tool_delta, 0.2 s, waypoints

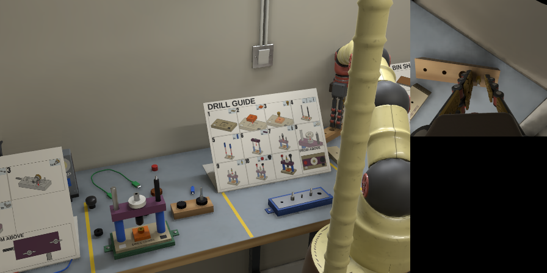R 535 714 1555, 0 100 0, 60 0 80, 30. Base. Camera 765, -1 44 90, 100 3 0

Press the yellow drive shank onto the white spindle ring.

R499500500500500500470 B500500500
